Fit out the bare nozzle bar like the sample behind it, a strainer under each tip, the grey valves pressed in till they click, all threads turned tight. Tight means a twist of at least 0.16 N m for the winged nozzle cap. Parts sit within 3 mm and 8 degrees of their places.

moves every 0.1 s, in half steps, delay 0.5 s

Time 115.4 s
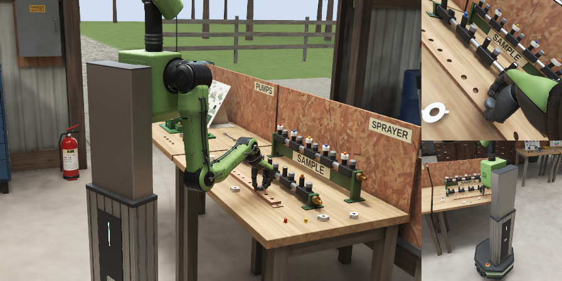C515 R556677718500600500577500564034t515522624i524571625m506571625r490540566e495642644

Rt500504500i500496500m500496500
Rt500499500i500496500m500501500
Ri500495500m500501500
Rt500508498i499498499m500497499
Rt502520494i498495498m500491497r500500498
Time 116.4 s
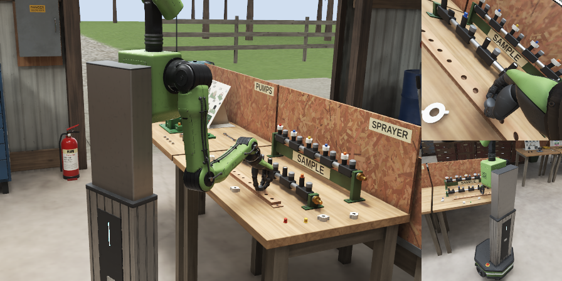C515 R556676718500600500577500564018t515530624i524563625m507565625r490540565e495642644

R498498500r500501497
R498488500
R500476500
R505464505500502500500t502520493r500501498
R512460511
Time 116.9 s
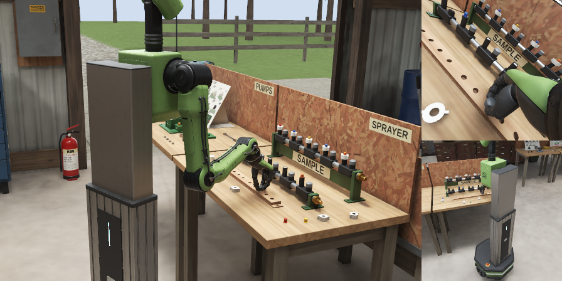C515 R556676718500600500577500564017t515531624i524562625m506564625r490541561e495642644

R525464525500502500500
R535474533500502500500r500501499
R534482531500502500500
R523488522
R512494511
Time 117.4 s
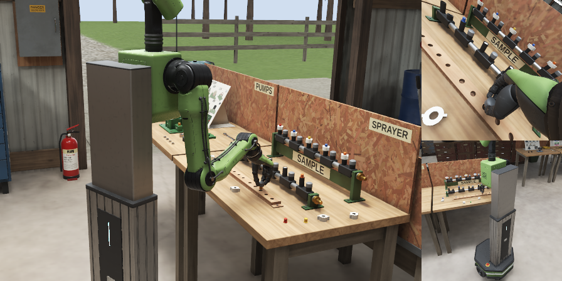C515 R557670719500600500577500563017t515531624i523563625m506564625r490542557e497642646

hold
hold
B500500501
B500500508
B499500521
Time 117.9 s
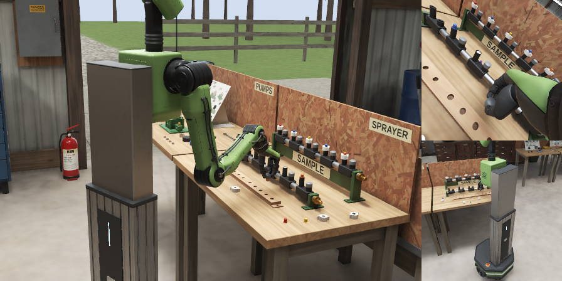C515 R564665725500600500578500562017t515531624i523563625m506564625r490543556e504641654

B498500537
R500500502 B497500551
B496500562
R500498502 B496500570
Rt501519494m500490496 B496500574
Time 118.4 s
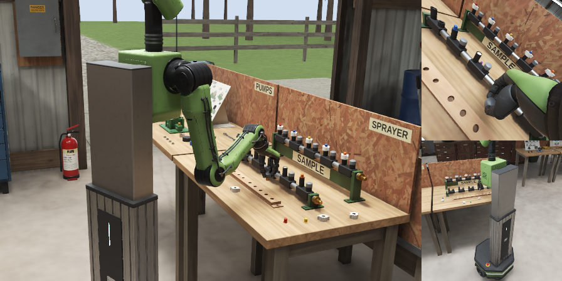C515 R563665728500600500577500564017t515531624i523563625m506564625r490543556e504641655

R498500501 B496500575
B496500573
B496500567
B497500558
B498500545
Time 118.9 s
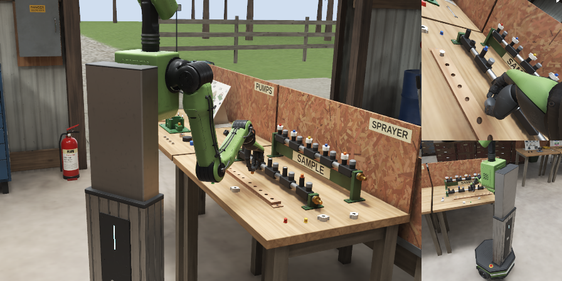C515 R545665752500600500560500580017t515531624i523563625m506564625r490543556e504641667

R502500499 B498500531
B499500515
hold
R500498498
hold
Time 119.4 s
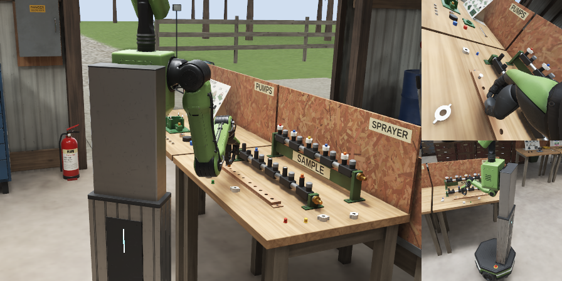C515 R522665771500600500540500591017t515531624i523563625m506564625r490543556e501641680

hold
hold
R511494513500504500500
R525490531500508500500
R545484554500512500500
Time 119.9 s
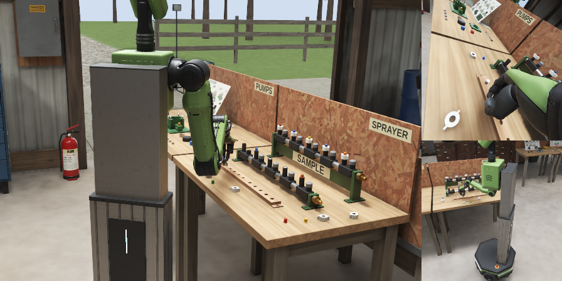C515 R519665772500600500538500592017t515531624i523563625m506564625r490543556e501641681

R559480570500514500500
R568474578500516500500t502521493m499489496
R569474579500516500500t502523492i499489497m499488495
R571472579500514500500t503526490i499488496m500486494
R569474579500512498500i498487496m500486494
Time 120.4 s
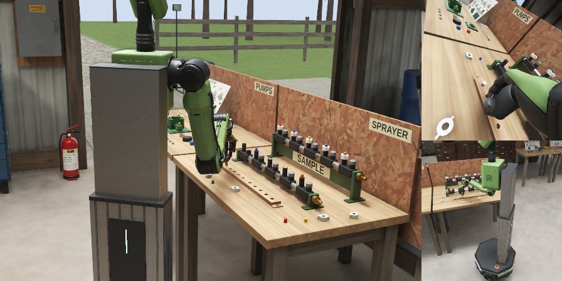C515 R524664778500600500543500590017t515531624i523562625m506564625r490543556e505639687

R567478574500510498500
R559486564i497488496
R543496545502504499500
R526506527
R512506511
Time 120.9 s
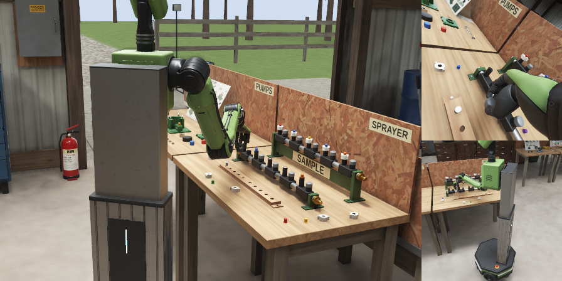C515 R542657799500600499554501584016t515532624i524562625m506564625r490543556e515629709

Rt501519494i499492497m500489496r500500499
Rt501518494m500490496
hold
hold
R495508511500496500500
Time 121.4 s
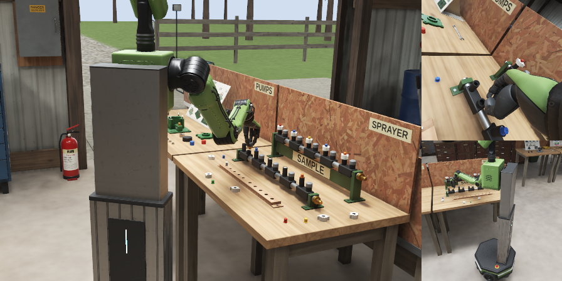C515 R552656810500600500557500582016t515532624i524562625m505564625r490543556e518621720

R489514520500494500500
R489516518500494500500
R496514507
R500516500
R500516498
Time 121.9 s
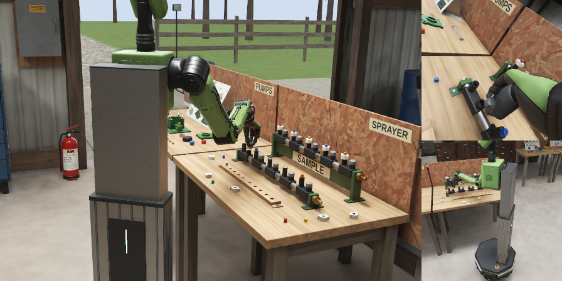C515 R552657811500600500556500583016t515532624i524562625m506564625r490543555e518621720

R500522498t502520493m500489495
R500526498t502522492i498490497m500488495
R500530498t503525490i498489496m500487494
R501530496t503526490i498488496m500486494
R503534497
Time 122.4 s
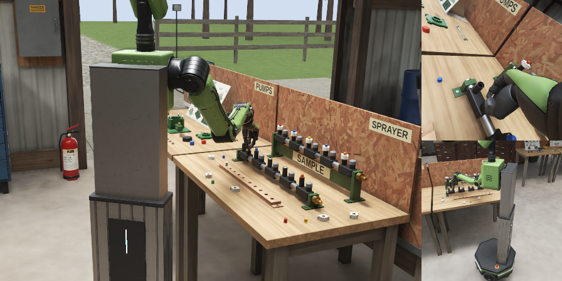C515 R550660813500600501554499584016t515531624i524562625m506564625r490543555e517620722

R503538495496500501500i498489496m500487495
Rt503528489m500488496
hold
hold
R500514498
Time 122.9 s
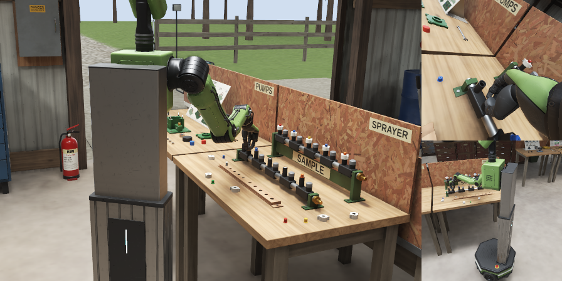C515 R550662813501600502554498584016t515531624i524561624m506564624r490543555e517620721

R500500500t502521493i498492498m500490497
R502498500t501507498i499497499m500496499
R500500500t500499500i500501500m500501500
Rt500498500i500502500m500502500
Rt500497500i500503500m500503500
Rt500497500i500503500m500503500
Rm500503500
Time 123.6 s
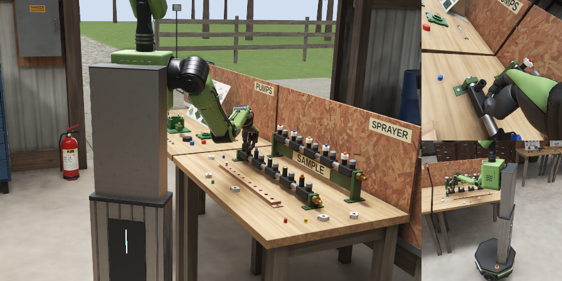C515 R550663813500600500554500584016t515531624i524562625m506564625r490543555e517620722

Rt500497500i500502500m500501500r500499503
Ri499502500r500497506
Ri499502500r500497507
Rm500501500r500498506
Ri500501500r500500505
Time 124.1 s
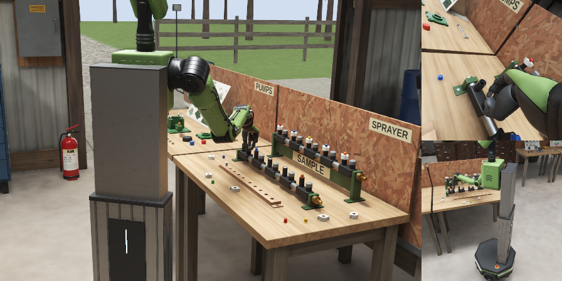C515 R551663813500600500554500584024t515527624i525566625m506568625r490543555e517620722

hold
hold
Rr500500501
hold
hold
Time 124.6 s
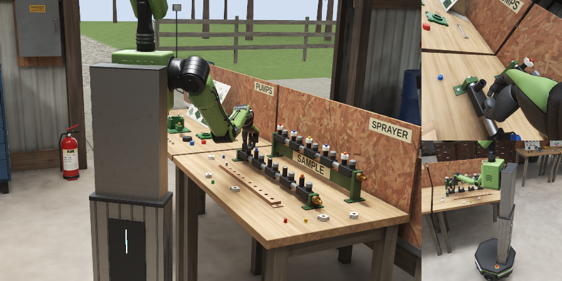C515 R550663813500600500554500584028t515525624i524568625m506569625r490540562e517620722

hold
R500482502t500504500i500497500m500496500
R496464499
R484456490i500497500m500496500
R468466478500498500500t500503499i500499500m500499500
R445490464500492500500t501512497i499495499m500495498r500500498
R427514452500486500500t500502500i499500500m500499500r500501500
R419534445498482500500t501510497i499495499m500495498r500500498
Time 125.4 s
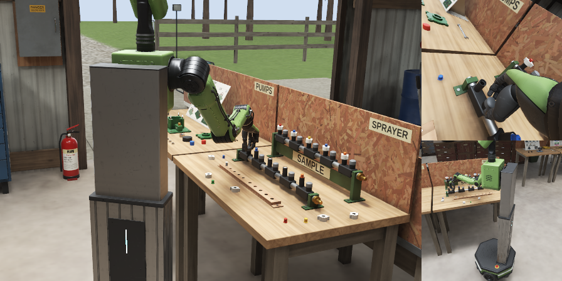C515 R550660813500600500554500584026t515526624i524567625m506568625r490540566e517620722

R420542448498480500500t499498501i500501501m500500501r500500501
R432550457500482500500t499494502i501501501m500502501
R446554466500486500500
R465548481500492502500
R483536492500496502500t500498500
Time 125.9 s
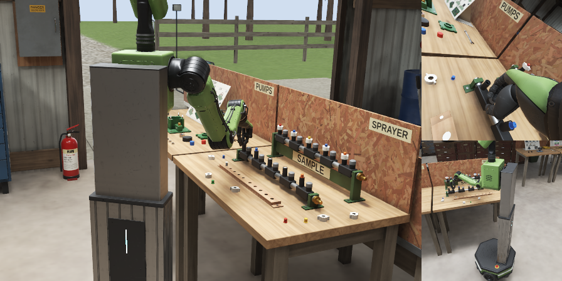C515 R538657804500600501548499588014t516534623i523564624m506563624r490541565e511629711

R494520499
hold
hold
hold
hold
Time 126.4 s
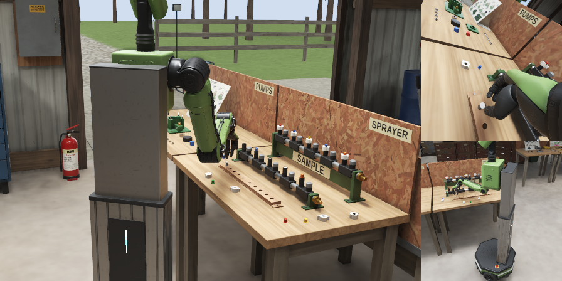C515 R524669795500600500536500593020t515529625i524564625m506565625r490540566e503636701

R497504505500498500500
R496512509
R496520507500498500500
R497524503500498500500
R500520500
R500514498
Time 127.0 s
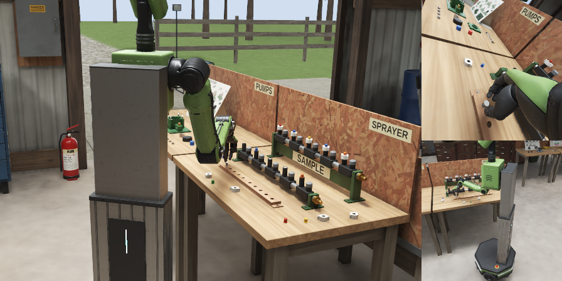C515 R524671796500600500536500593020t515529624i524564625m506565625r490540566e502636702

hold
R500502500
hold
Rt500505500i500495500m500496500
R500500500
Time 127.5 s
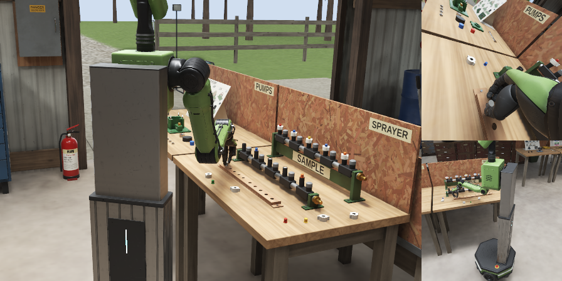C515 R523676797500600500534500594020t515529624i524564625m506565625r490540566e502636702

Rt500505500i500495500m500495500
Rt500505500i500495500m500495500
Rt500504500i500495500m500495500
Rt500504500i500494500m500495500
Rt500500499i500494500m500495500
Rt500504499i499498499m500499499
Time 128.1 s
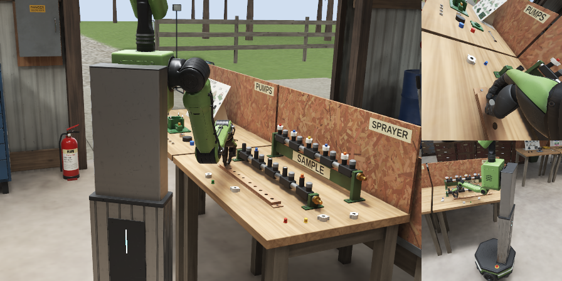C515 R523677797500600500534500594012t515533624i524560625m506561625r490540566e502636702

Rt501509497i499498498m500498498r500500497
hold
Rt501509498i499498499m499496499r500500497
Rt501507498i499497499r500500497
Ri499496499m499495498
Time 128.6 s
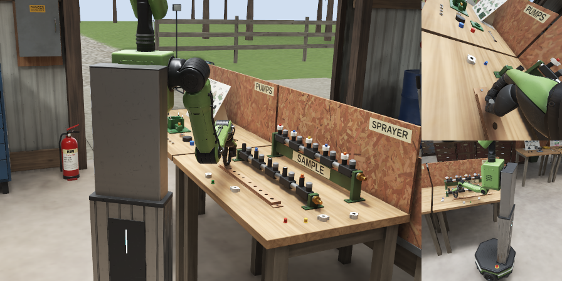C515 R523677797500600500534500594004t515535625i524553626m507555626r490540566e502636702

Rr500500497
hold
R500494500t500506498r500501498
R500482500
R501470502
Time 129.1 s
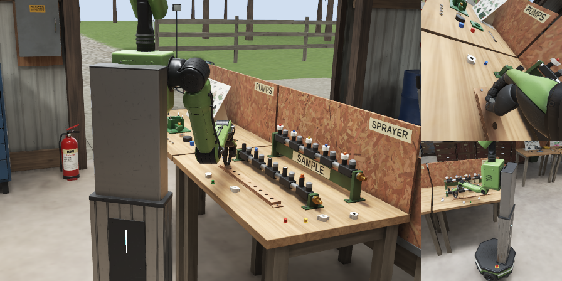C515 R523677797500600500534500594002t515538624i524554625m506556626r490540561e502636702

R504462507500502500500r500501499
R518456521500504500500
R532450539500508500500
R545446554500510500500
R551446562500510500500
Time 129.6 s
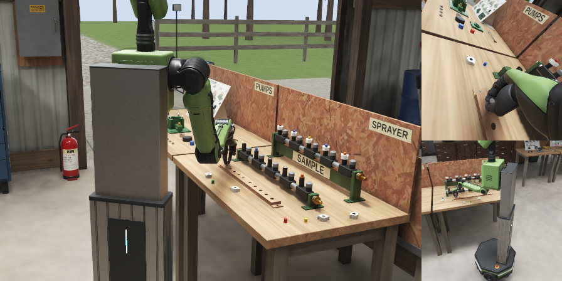C515 R524673797500600500534500594002t515538624i524554625m506556625r490541559e502635702

R552446564500510500500
R554446565500510500500t499507498i499498499
R551454562500508500500
R546466554
R537482542500504498500
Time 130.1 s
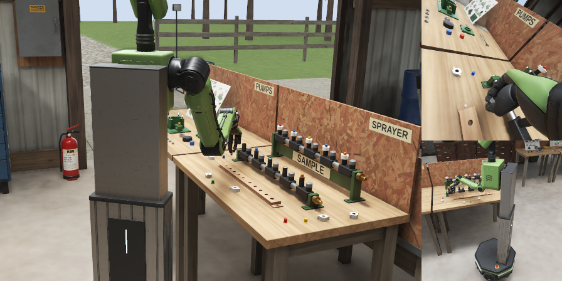C515 R532660807500600500541500591002t515538624i524554625m506556625r490542558e508628715

R524500526
R512508511
R503506503
hold
hold
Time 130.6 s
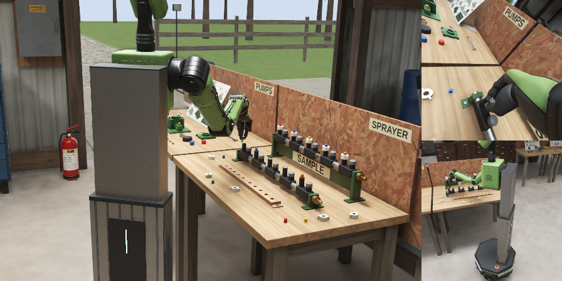C515 R544650822500600500546500589002t515538624i523554625m506556625r490542558e515613730

R500500500500500500500
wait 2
Rt498506498
hold
R498502501
R499508506500498500500
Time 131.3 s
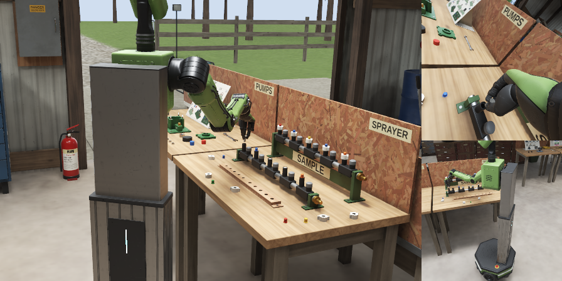C515 R546652824500600500547500588002t515538624i523554625m506556625r490542558e515611732

R498514508
R499514504
R498514501
R498514500
R498514500
R499514498
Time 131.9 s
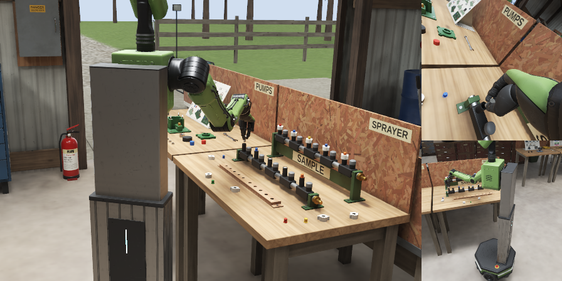C515 R546653825500600500546500589002t514538624i523554625m506556625r490542558e515611733

R499512498
R498506500
hold
hold
hold
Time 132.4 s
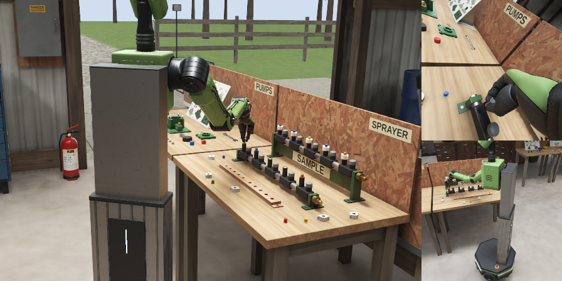C515 R546656825500600500546500589002t514538624i523554625m506556625r490542558e515611732

Rt500503499i500499500m500497499
Rt501500500i500499500m500499500
Rt500499500i500502500m500502500
Rt500497500i500503500m500503500
Rt499496500i500504500m500504500
Rt500495500i500507500m500505500r500499502
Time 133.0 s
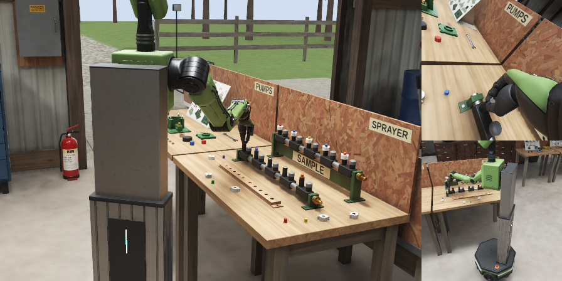C515 R546658825500600500546500589002t514538624i523554625m506557625r490542558e515611732

Rr500499505
Rr500499505
Rt501499500m501501500r500499505
Ri500501500m501500500r500499504
hold
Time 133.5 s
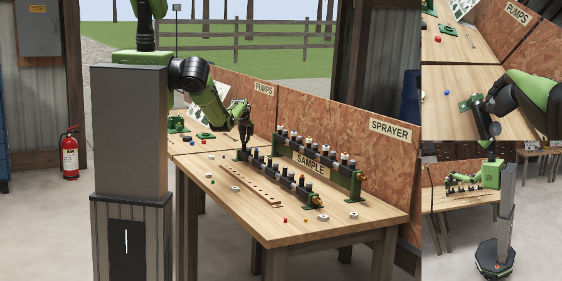C515 R545658825500600500546500589010t514534624i523557625m506560626r490542558e515611732

hold
R500488500t500499500i500501500m500501500
R500480500
R500480500t500499500
R500488500
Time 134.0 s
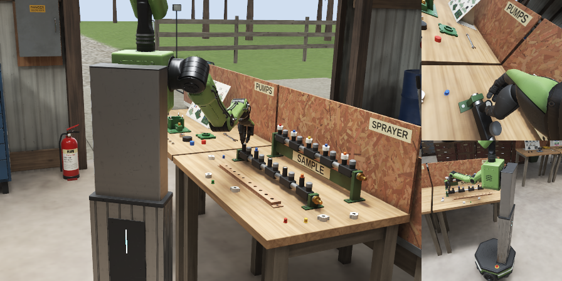C515 R545658825500600500546500589017t515531624i523563625m506563626r490540565e515611732

hold
hold
hold
B500500505
B501500517
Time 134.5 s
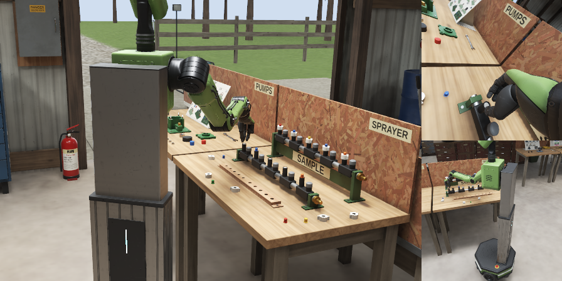C515 R545654825500600500546500589019t515530624i523564625m507564626r490540566e515611732

R498500500 B503500534
R495500503 B504500550
B505500561
R495500503 B505500568
R498500500 B505500568
B505500565
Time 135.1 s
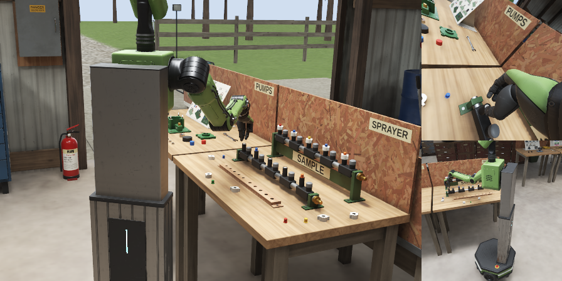C515 R541654828500600500543500590019t515530624i523564625m507564626r490540566e512611736

B504500555
B503500541
R502500499 B502500523
hold
R505498497
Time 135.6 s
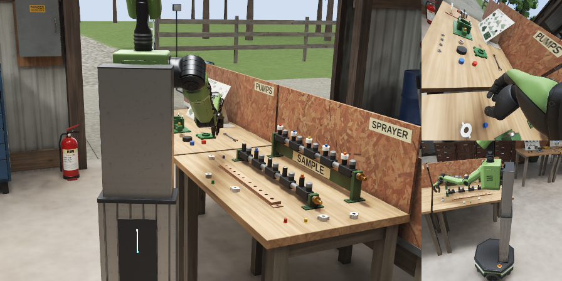C515 R501654849499600500521500598019t515530624i523564625m507564626r490540566e493611753

hold
hold
hold
R514506495500504500500
R534514486500508500500
